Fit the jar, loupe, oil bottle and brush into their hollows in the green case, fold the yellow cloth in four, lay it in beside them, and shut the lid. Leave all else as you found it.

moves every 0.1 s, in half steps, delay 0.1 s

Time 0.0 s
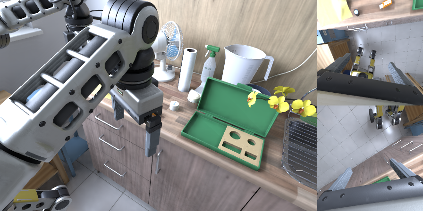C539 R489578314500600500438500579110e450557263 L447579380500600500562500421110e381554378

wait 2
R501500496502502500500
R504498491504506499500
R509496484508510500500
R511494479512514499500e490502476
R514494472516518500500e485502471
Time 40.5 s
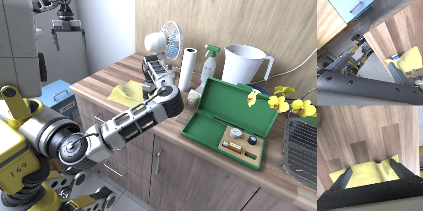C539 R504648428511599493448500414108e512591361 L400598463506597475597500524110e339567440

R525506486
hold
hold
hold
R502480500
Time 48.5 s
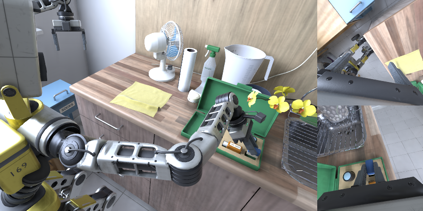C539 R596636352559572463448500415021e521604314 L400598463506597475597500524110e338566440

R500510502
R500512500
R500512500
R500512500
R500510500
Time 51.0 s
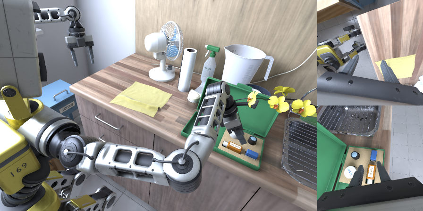C539 R583629362558580483485490402038e519604309 L419613450513597478584501555062e343567442

R436510542494438526500 L587564441500456498500e560480484
R434510542494438526500 L587564443501456498488
R433508540494438526500 L583562444501456498500
R433510538491438525500 L576558449500460500494
R431508541493436522500 L560546459500468500500
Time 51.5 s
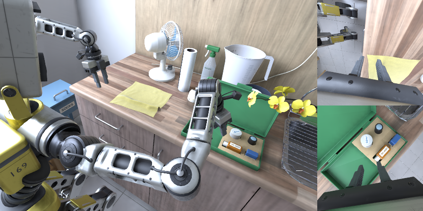C539 R565632373540591507544487411038e519606306 L442630434521597486555500584036e360562438

R431508541494436520500 L545532471500478498500
R431506539494436518500 L525518484500488498500e526494482
R431506539495434515500 Le512494489
R431506539497434513500
R431506537496434511497
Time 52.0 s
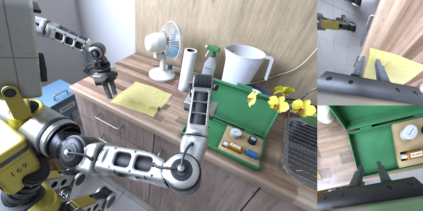C539 R546634383515597518589495454038e519605308 L452638428523597490539501592030e371560433

R432506536498434509500
R432504536499434506500
R432506536501434506500e501482522
R432506536503432503500
R434504536503432503500
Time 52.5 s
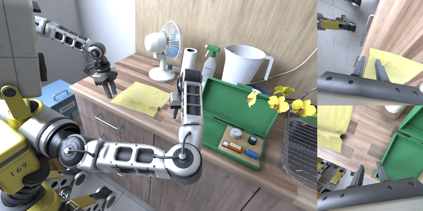C539 R527635393496598520599501515035e520602314 L452638428524597490539500592030e371560433

R434506534503434503496
R434506536505434503500
R434504534504432501500
R438504533504436501500
R443506530504442501500e498484546
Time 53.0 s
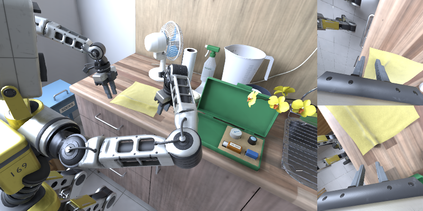C539 R509637403483597516570501571031e521598324 L452637428524597490539500592030e371560433

R454504523502452501500
R467502516502466501500
R483502508502482501500
R495500503
hold
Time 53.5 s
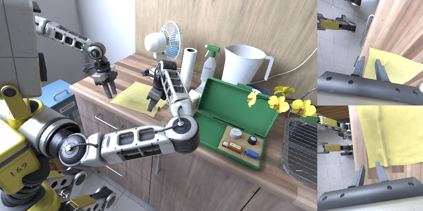C539 R499638408477597510539500592031e521596332 L452638428524597490539500592030e371560433

R500500500
hold
R502514500 L500512500
R502530500498500500500 L499530502502498500500
R504538499 L501538504
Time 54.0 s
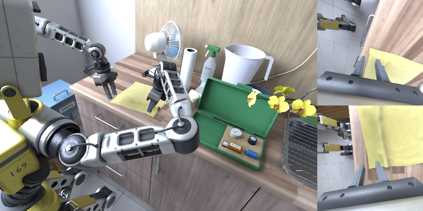C539 R499639409477597510538500592031e521596332 L452639428524597490539500592030e372561433

R504536499 L501536504
R502530500 L499530502
R500522500 L498522500
R500512500 L500512500
R500506500500502502469 L500506500500500500470
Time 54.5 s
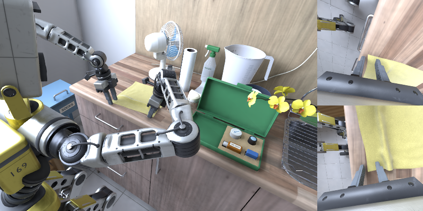C539 R499647409476597510538500592031e522600332 L452647428524597491538499592030e374563434

L500504500
R498504500 L502504500
hold
R498504500 L502504500
R496504501 L503504497
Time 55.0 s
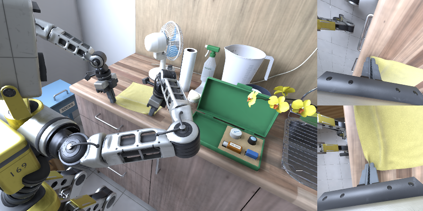C539 R499647409476596510539500592002e522600332 L452647428524597491538499592002e374563434

hold
R499500502 L502500500
R499494502 L502494500
R498492500 L502492500
hold
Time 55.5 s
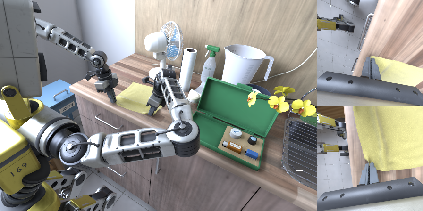C539 R498647409476596510539501592002e522600332 L453647428524597490538500592002e375563434

R500498500
L500498500
hold
hold
R504480509501500498500 L504480509
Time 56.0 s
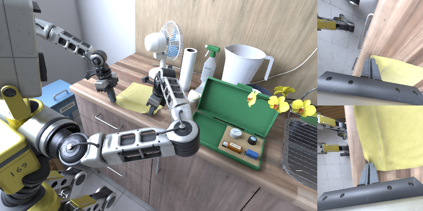C539 R498646409476596510539501592002e522599332 L453646428524597491538500592002e374562434

R508460519e493478516 L509460521502500500500
R513444528503500497500e491472523 L513444530504500499500
R516440533503500497500e488470527 L516438535506500499500
R520440541505500495500 L520438541508500498500
R522446548506502492500 L523444548510502500500
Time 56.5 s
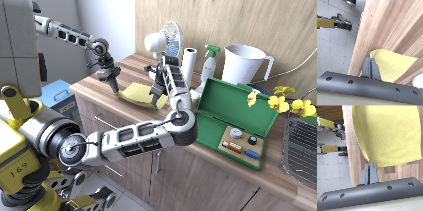C539 R501635414478597512539498592002e520594337 L456635434525597493538497592002e373562433

R525456556510502491500 L528456557512502499500
R529468561512502491500 L529468563512500499500e528506498
R530488565512502489500 L532488566514500499500e533512499
R530508567512502489500 L532508568516502498500e532526513
R529530563512502489500 L530532565516502498500e528536524
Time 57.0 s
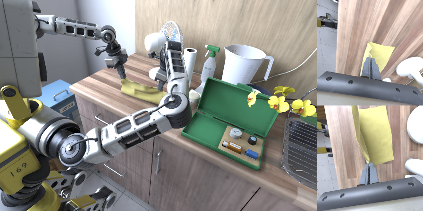C539 R509625431486597521540486591002e516589348 L464625451525597505539485591002e379563433

R528542557510502491500 L528544557514500497500
R523542546509502494500 L523544548510500498500e521536522
R519538539507502494500 L520538541508502498500e518536523
R516536533505500495500 L516536533506502499500e515532519
R513534530503500497500 L515534529506500499500
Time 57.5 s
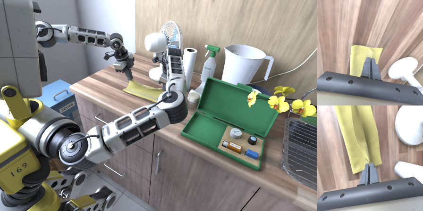C539 R515635445493596529540476589002e514593357 L470635465527595513540476588002e386573439

R513534530503500497500 L513534530
R513532530503500497500 L513534530504500499500
R512530526503500497500 L513532528504500499500
R511526522 L512526524e511532514
R507514513 L507516513502500500500e505524511
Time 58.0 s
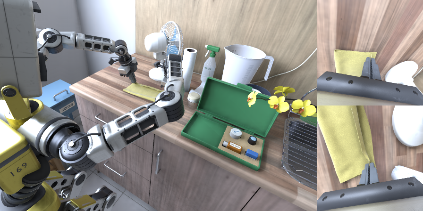C539 R519644452495595531539473588002e513597363 L474644473527595517540473588002e390581442

R501504506502502500500 L501506506
hold
hold
hold
R500500500500500500518 L500498500500500500518
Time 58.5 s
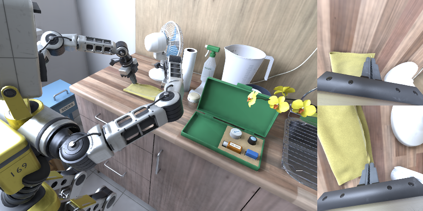C539 R519645454496595532540472587002e513598365 L474645474527595517540473587002e391584444

R500498500
L500496500
R500494502 L500496502
R504488509 L504490509
R506478515 L508482515
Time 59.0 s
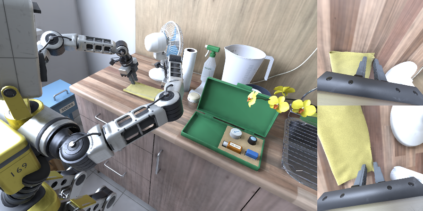C539 R519644454496595532540472587020e513598365 L474644475527595517540473587020e391584444

R499462496 L502464501
R486446475500504500504 L489450480500500500503
R472448469501524504500 L464444459499500502500
R461464480500546510508 L441452448497502503506
R460480495501560514500e493468489 L423462450493504504500
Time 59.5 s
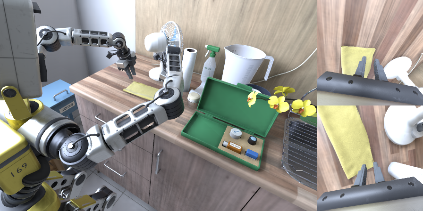C539 R516633451498594533551473582020e512593362 L470633470526595516540474588030e388579442

R463488507502564516509 L413468454491504506506
R463492511502566516500 L408470460490504509500
R463494511502568516505 L408470460490504509505e417470497
R463492511502568516500 L407470460489504507500e418474492
R463490511502568516505 L407470460491504506506
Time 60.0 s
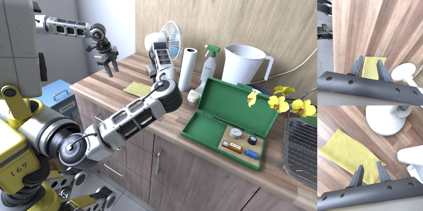C539 R506630453505594534591482536038e509586362 L447624458522597508545482588040e366567442

R465492510502568516500 L407472460492506508500
R465492510501566514504 L407470460490506509506
R465494508501562514500 L408470460490504509500
R469492507501558514500 L408472460490504509505
R477494505500544510500 L411472461489504507500e427518496
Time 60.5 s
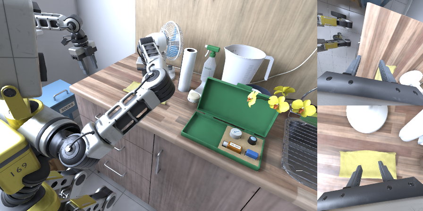C539 R496628455511595530597496477047e503581367 L422616447516599500549492587058e343565440

R485498506499530506500 L418472466491504506503e434522497
R493500504501516504500 L434480474493504506500
L454486480495502505500
L477492489
L493498497499500502500
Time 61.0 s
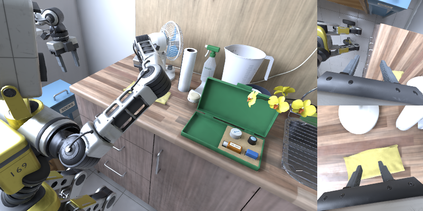C539 R493628456512595528591500458047e500579370 L405611440513599494552499585060e327569438

L500500500
hold
R500502498
R500522498498500500500
R502544500496498501500e503510505
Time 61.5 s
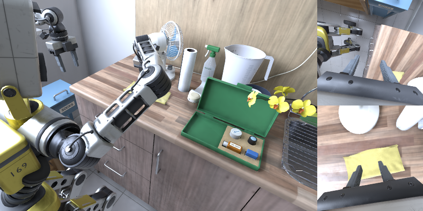C539 R493628456512595528591500459047e500579369 L404611440512599493552500585060e327569438

R504558501494498501500
R504560499
R504556499496500501500
R504550499496500501500
R500538500
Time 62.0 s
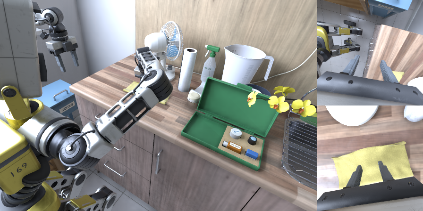C539 R494642456511596525591500459047e501583372 L404611440512599493552500585060e327569438

R500526498
hold
R500504500498500500490
R500504502498500500490
R502504501500500500490
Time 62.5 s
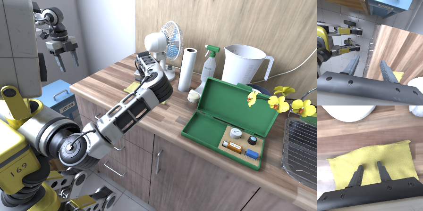C539 R494647456511597524591500459037e502586372 L404611440512599493552500585060e327569438

R502504501500500500490
R502504501500500500490
R502504501498500500490
R502502501498500500490
R500490502500500500491
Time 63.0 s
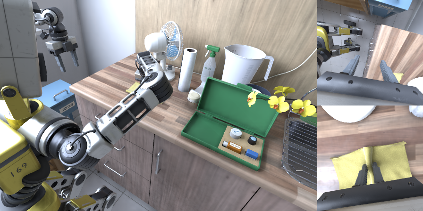C539 R495647456511597523591500459010e502586373 L404611439512599493552500585060e327569438

R500474502500500500495
R500454502
R498446500
R498450500
R500460500
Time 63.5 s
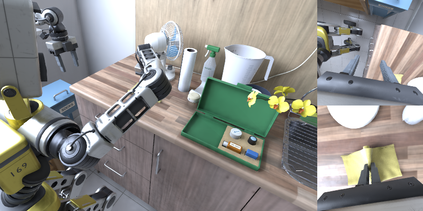C539 R494638456510597523591500459007e501583372 L404611440512599493552500585060e327569438

R500478500
R500492500
hold
hold
hold
R502518500
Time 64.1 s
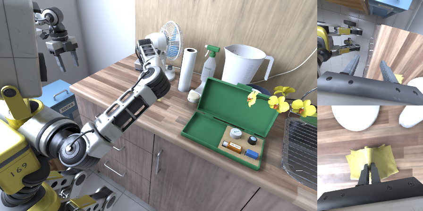C539 R494633456510597523591500459007e500582372 L404611440512599493552500585060e327569438

R502534500500500500531
R500528500
R500512500
R500504500
R500506500
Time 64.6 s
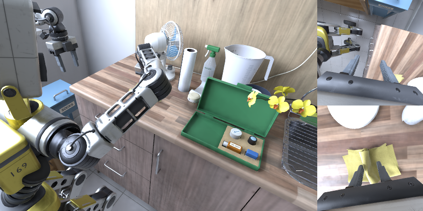C539 R495638456511597523591500459038e501583372 L404611440512599493552500585060e327569438

R500514500
R500524500
R500530500e502504501
R500528500
R498516500
